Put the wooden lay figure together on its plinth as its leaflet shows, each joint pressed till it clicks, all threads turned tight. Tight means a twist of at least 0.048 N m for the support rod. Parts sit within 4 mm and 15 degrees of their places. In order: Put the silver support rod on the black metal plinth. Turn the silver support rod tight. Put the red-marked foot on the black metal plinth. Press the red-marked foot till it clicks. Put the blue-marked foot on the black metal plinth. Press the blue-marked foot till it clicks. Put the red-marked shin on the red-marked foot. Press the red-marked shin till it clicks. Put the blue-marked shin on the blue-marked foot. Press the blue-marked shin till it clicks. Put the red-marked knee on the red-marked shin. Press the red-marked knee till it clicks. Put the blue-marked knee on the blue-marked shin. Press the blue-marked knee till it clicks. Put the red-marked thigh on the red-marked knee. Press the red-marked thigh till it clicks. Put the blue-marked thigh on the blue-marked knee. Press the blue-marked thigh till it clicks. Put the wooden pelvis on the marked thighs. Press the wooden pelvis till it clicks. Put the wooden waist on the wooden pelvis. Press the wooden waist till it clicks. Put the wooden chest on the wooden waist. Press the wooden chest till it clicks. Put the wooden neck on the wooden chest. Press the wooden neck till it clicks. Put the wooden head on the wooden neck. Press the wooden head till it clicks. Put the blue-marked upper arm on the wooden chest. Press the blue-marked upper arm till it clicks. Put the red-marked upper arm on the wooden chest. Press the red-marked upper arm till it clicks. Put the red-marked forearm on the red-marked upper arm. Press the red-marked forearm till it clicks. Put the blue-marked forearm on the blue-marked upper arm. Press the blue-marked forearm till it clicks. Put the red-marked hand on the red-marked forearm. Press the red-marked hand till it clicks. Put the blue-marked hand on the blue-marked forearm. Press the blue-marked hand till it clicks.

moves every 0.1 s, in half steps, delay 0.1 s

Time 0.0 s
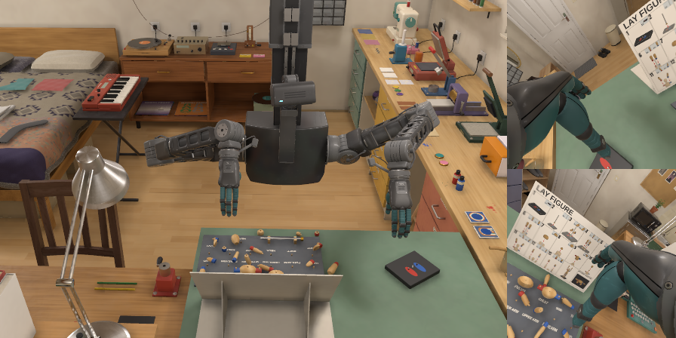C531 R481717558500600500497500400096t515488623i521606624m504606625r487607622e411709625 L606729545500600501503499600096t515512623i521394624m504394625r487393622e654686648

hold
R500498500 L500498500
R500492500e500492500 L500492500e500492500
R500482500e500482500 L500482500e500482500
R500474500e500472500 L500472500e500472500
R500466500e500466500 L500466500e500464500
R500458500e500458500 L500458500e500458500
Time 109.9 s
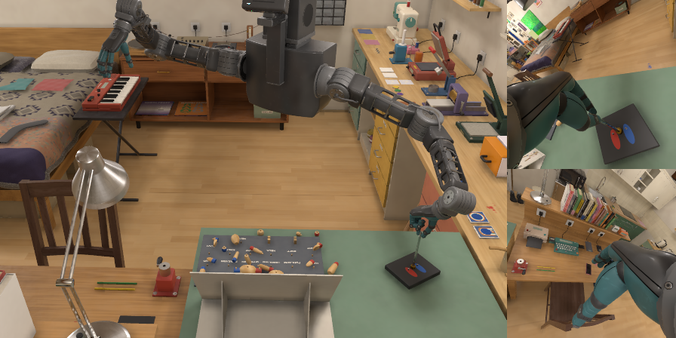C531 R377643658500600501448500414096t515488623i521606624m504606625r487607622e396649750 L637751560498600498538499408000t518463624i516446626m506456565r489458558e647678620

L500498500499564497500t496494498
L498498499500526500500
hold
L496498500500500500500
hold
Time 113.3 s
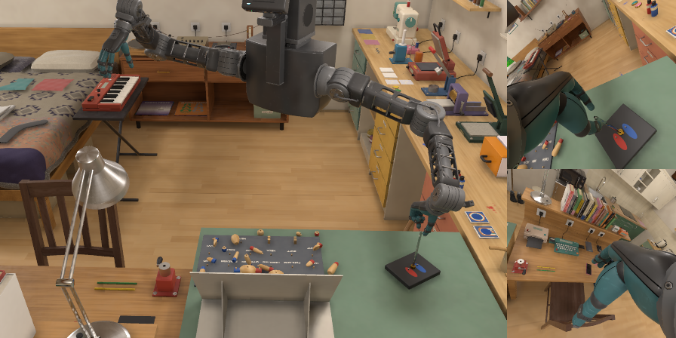C531 R377643658500600500448500414096t515488623i521606624m504606625r487607622e396649750 L637747560499600498521499402013t515473624i515434625m507457574r490460566e647674620

hold
Li500499500
Lt500506501i499492501
Lt500518502i499478502
Lt500531501i500468500
Lt500533498i501469497
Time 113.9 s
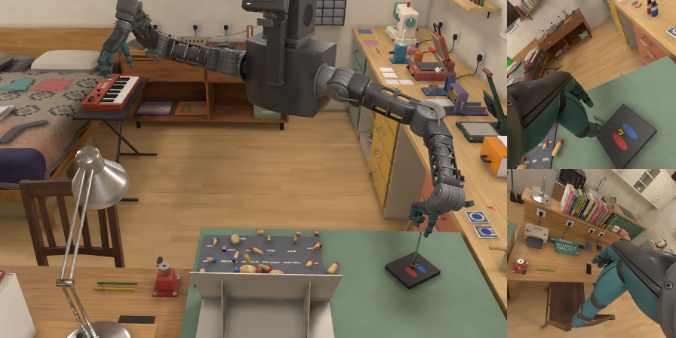C531 R377643658500600500448500414096t515488623i521606624m504606625r487607622e396649750 L637746561499600498521499402040t515489627i514413628m507456574r490460566e647674620

hold
Lt500511497
Li500498499
hold
Lt500488501i500507501
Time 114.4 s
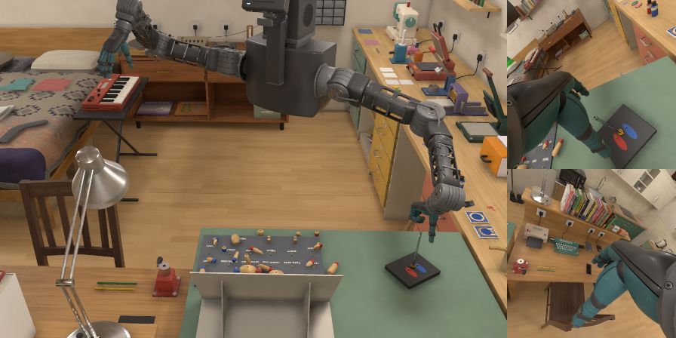C531 R377643658500600500448500414096t515488623i521606624m504606625r487607622e396649750 L637746561499600498521499402071t515512623i515395624m507456574r490460566e647674620

Lt500484501i499517499
Lt500485499i500517496
Lt500490493i500515489
Lt500489486i501512484
Lt501490485i501511488
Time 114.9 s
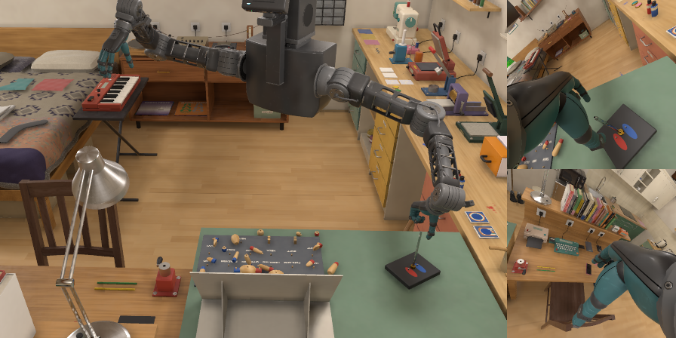C531 R378643658500600500448500414096t515488623i521606624m504606625r487607622e396649750 L637746561499600498521499402038t515491618i515419614m507456574r490460566e647674620

Lt501489488i501510493
Lt501488494i501510499
Li501505500
Lt501496499i501505500
hold
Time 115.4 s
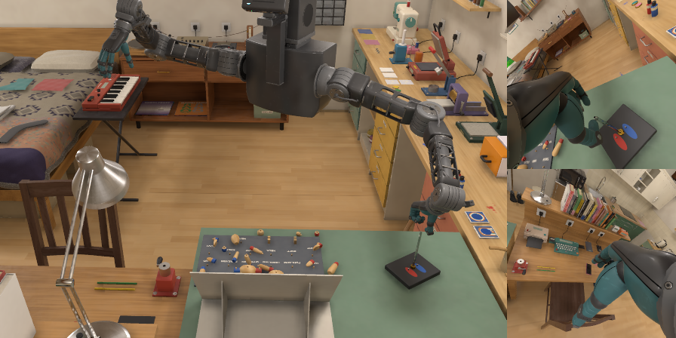C531 R377643658500600500448500414096t515488623i521606624m504606625r487607622e396649750 L637746561499600498521499402017t517476606i517431608m507456574r490460566e647674620

Lt500501500
Lt500498500i500501500
Lt500497500
Lt500499500
Lt500499499i500503499m500500499r500500499
L500500500500498500500t500501500i500501500m500500501r500500501
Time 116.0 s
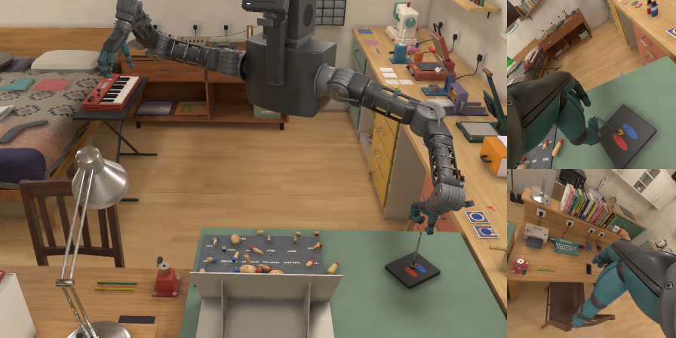C531 R377643658500600500448500414096t515488623i521606624m504606625r487607622e396649750 L637746561499600498521499402014t517475606i517434608m507456574r490460566e647674620

L500498500500492500500t500497499i500502499m500500499r500500499
L500496500500484500500t500498501i500498501m500500501r500500501e502498501
L500494500502474501500e503494506
L500492500502466501500e505496507
L500492500500462500500e507510513
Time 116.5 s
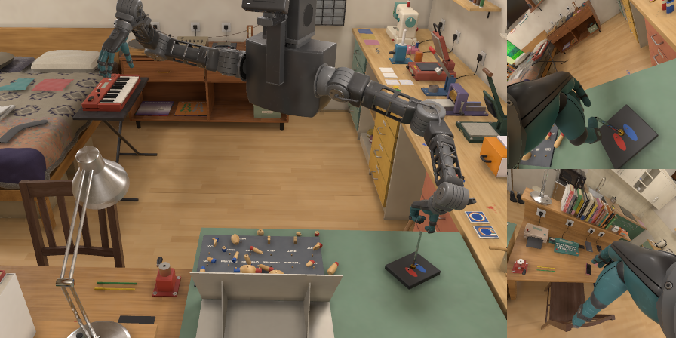C531 R377643658500600500448500414096t515488623i521606624m504606625r487607622e396650750 L637745561499600499537499407013t517473607i518433608m507456574r490460566e648674621

L500490500499460502500e507520520
L500490500499460502500
L500492500502458501500
L500492500502460501500
L500490500500460500500
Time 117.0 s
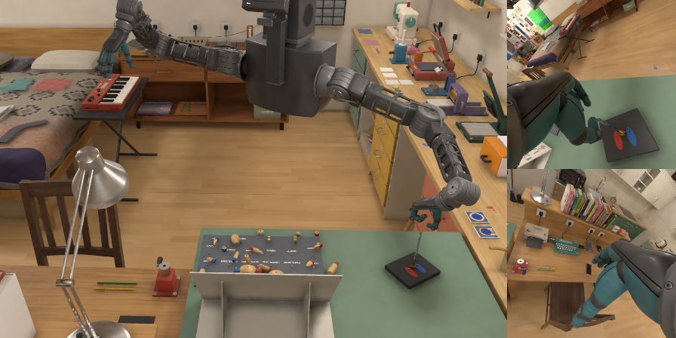C531 R377643658500600500448500414096t515488623i521606624m504606625r487607622e396649750 L637743560499600499567500426013t517473607i518433608m507456574r490460566e649680626

L499490502500460500500
L500490500500458500500
L500490500499460502500
L500492500499460502500e507518529
L502492501502460501500
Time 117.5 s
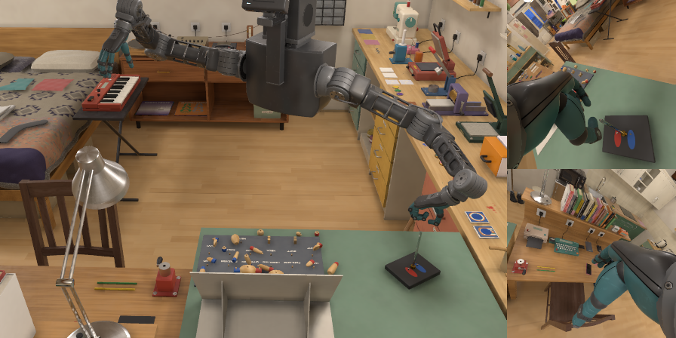C531 R377643658500600500448500414096t515488623i521606624m504606625r487607622e396649750 L637740560499600498589500454013t517473607i518433608m507456574r490460566e651686634

L500490500502464501500
L500492500499472502500
L500496500500482500500
L500500500500492500500
hold
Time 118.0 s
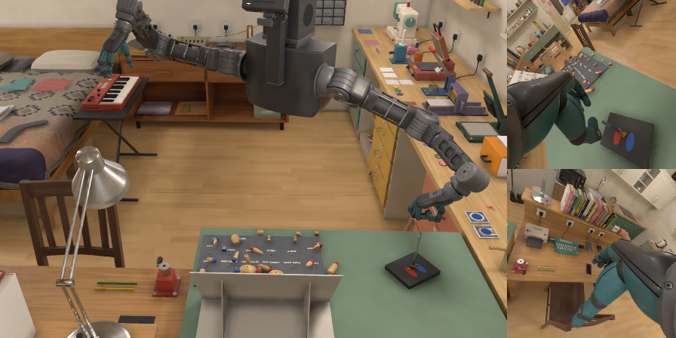C531 R377643658500600500448500414096t515488623i521606624m504606625r487607622e396649750 L637739560499600498597501474013t517473607i518433608m507456574r490460566e651689638

L500500500
hold
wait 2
R497500501 B502500500
B510505500
L498500499 B522513499
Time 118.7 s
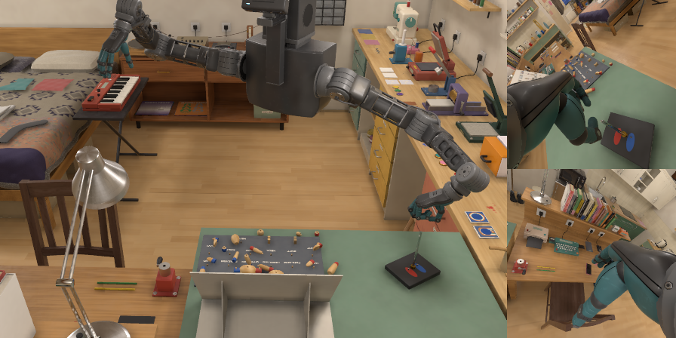C531 R377643657500600501448500414096t515488623i521606624m504606625r487607622e396649749 L637739560499600498597501474013t517473607i518433608m507456574r490460566e651689637

B536521499
B547526498
B553529498
B553530498
B548527499
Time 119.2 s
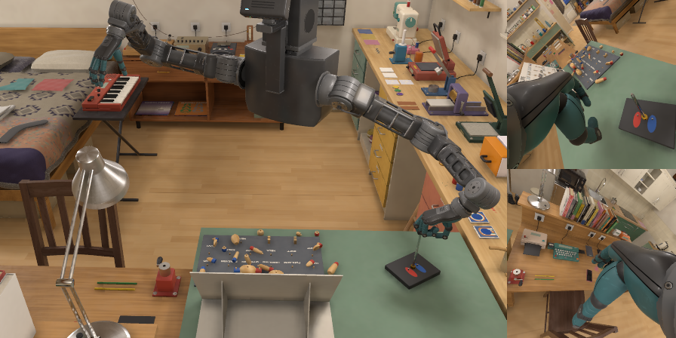C531 R376643631500600500448500415096t515488623i521606624m504606625r487607622e395649724 L635739532499600498596501473013t517473607i518433608m507456574r490460566e650689610

B538522499
B526514499
hold
hold
hold
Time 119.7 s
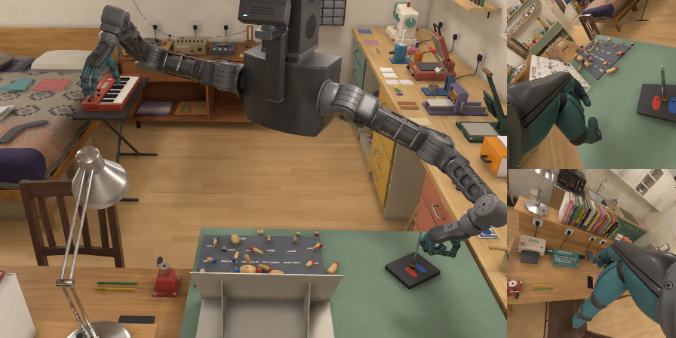C531 R375643619500600501448500415096t515488623i521606624m504606625r487607622e394649710 L634739519499600498596501473013t517473607i518433608m507456574r490460566e649689597

hold
L498500499
hold
hold
L501506510503502499500
L501514523508504498500
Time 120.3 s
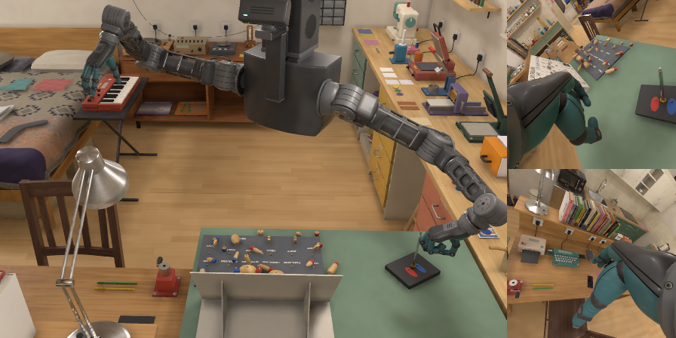C531 R375643619500600500448500415096t515488623i521606624m504606625r487607622e394649711 L634739520499600498596501473013t517473607i518433608m507456574r490460566e649689597

L497536544516508495500
L494556558522514494500
L492576566523516492500
L490586565524518490500
L488592564525518488500e497502496
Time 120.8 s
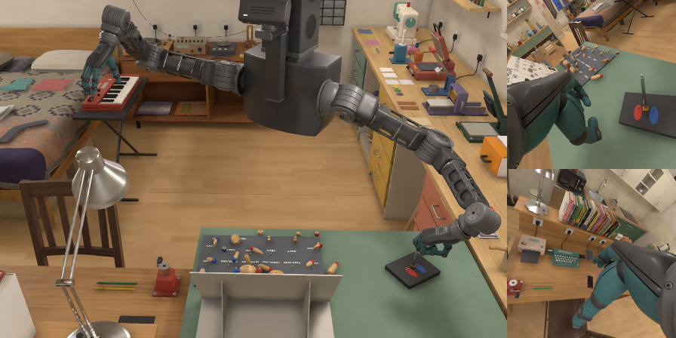C531 R375643619500600500448500415096t515488623i521606624m504606625r487607622e394649711 L633752533505599513593500464013t517473607i518433608m507456574r490460566e649691600

L488594560525518488500e494502485
L490596556525516488500e489508478
L490598552522516489500
L499590547519514490500
L508580548514512491500
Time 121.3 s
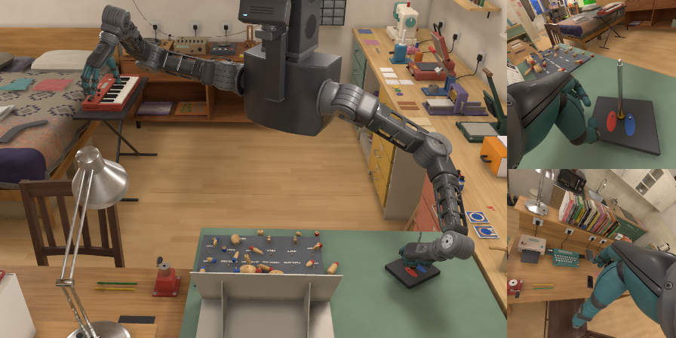C531 R375643619500600500448500415096t515488623i521606624m504606625r487607622e394649711 L631776548518593532587501450013t517473607i518433608m507456574r490460566e646695595

L519560549507506495500
L523542549504502497500
L525524538
L516512525
L508504511
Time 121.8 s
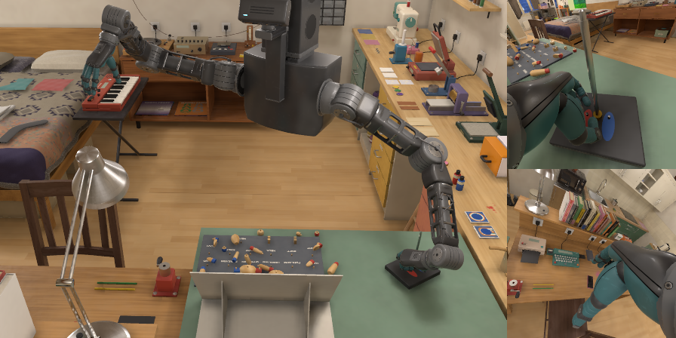C531 R375643619500600500448500415096t515488623i521606624m504606625r487607622e394649711 L636788560522590537585501447013t517473607i518433608m507456574r490460566e646697599

hold
L500500500
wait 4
L502498501
hold
hold
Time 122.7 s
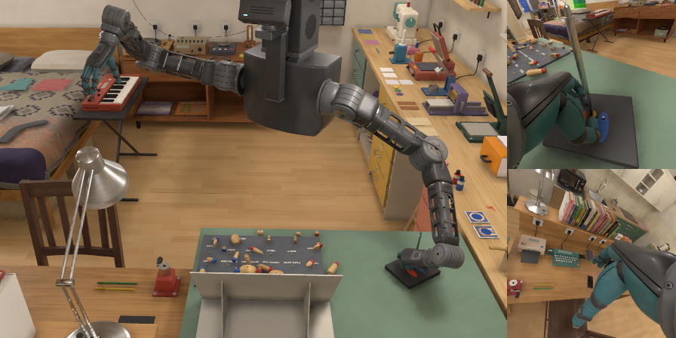C531 R375643619500600500448500415096t515488623i521606624m504606625r487607622e394649711 L637788561522590536585501447013t517473607i518433608m507456574r490460566e646697600

hold
L500502500
L500506500
L502510501
L502512501
L502512501501502498500
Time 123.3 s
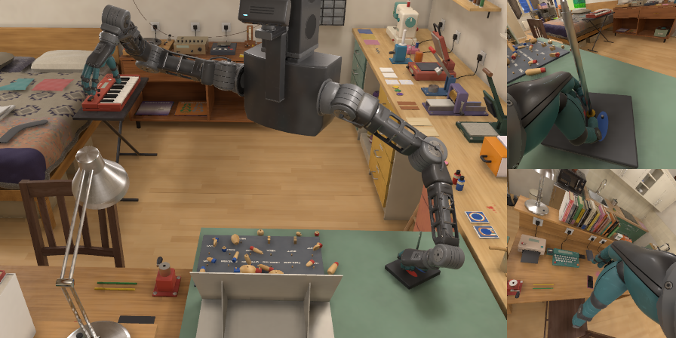C531 R375643619500600500448500415096t515488623i521606624m504606625r487607622e394649711 L637789561522590536585501447013t517473607i518433608m507456574r490460566e645698599

L500512500
L500510500
L500506500
L499500502t500501500
L501500503
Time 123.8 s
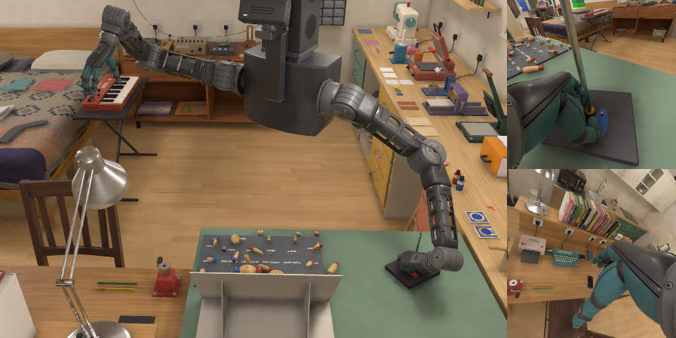C531 R375643619500600500448500415096t515488623i521606624m504606625r487607622e394649711 L637791561523590537584500446012t517472606i518433608m507456574r490460566e644699599

L499500502
hold
Li500500499
Li499500499
Lt500495500i500505500
L499498502499498502500
L499498502499502502500
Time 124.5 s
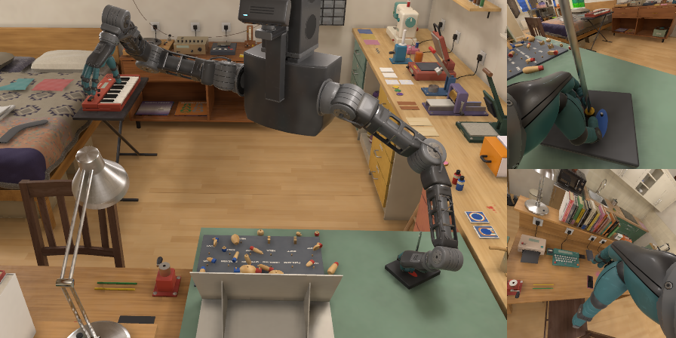C531 R375643619500600500448500415096t515488623i521606624m504606625r487607622e394649711 L637791561523590536584500446008t517470607i518436608m507456574r490460566e645699599

L501498503500516500500i501505500
L499500502500530500500t500501500i501505500
L499500502500536500500t500504500i501505500
L499500502500536500500t500500499i500501499
L500500500500536500500t501494497i501504497m500500498r500500498
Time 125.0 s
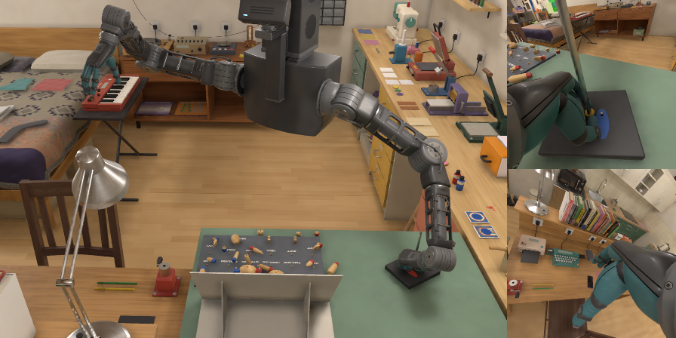C531 R375643619500600500448500415096t515488623i521606624m504606625r487607622e394649711 L637790561530590530570501428007t517471606i519441609m507456574r490460566e645697597

L501500498500536500500t501490496i501508495m500500497r500500497
L500498500500536500500t501494498i501506497
L498498499498536499500t500497499i501504498m500500497r500500497
L498498499498536499500i501505497m500500497r500500497
L498500499500536500500t499498498i501504498m500500497
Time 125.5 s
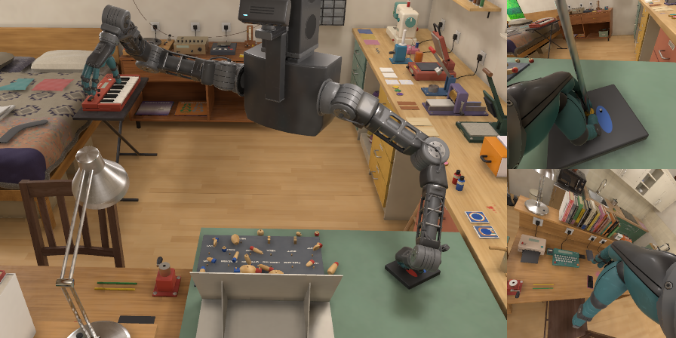C531 R375643619500600500448500415096t515488623i521606624m504606625r487607622e394649711 L638790561538591519544500410004t519468607i519441608m507456570r490460562e645695595

L500500500500536500500m500500497r500500497
L500500500500532500500m500500497
L500498500498520499500t498497498i500505497m500500497r500499497
Lm500500497r500499497
Lt499496498i501507497m500500497
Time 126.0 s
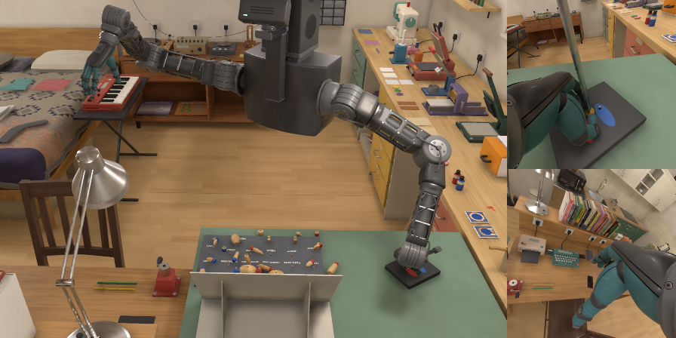C531 R375643619500600500448500415096t515488623i521606624m504606625r487607622e394649711 L638790561541591510523499403004t518467606i518440608m507456565r490459558e646692593

Lm500499498r500499498
hold
L500500500
Lt500497499i501505498r500499500
L500500500502494501500t500499500i500501500r500500501
L500502500503478499500t500502500i500498500
L501502498503444499500t500504500i500496500r500501500
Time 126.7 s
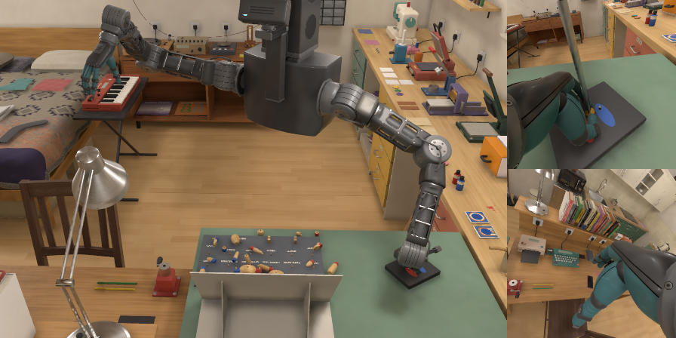C531 R375643619500600500448500415096t515488623i521606624m504606625r487607622e394649711 L638790561541591511527500404005t518468607i518440608m507455563r490458556e646693593

L501502498500416500500t499506499i499493499m500501501r500501501
L503500499500400500500t499506500m500501505r500502504
L503500499502410501500t499502500m500502507r500502506
L502500501502446501500m500501507r500501506
L500500500500480500500m500500506r500500505
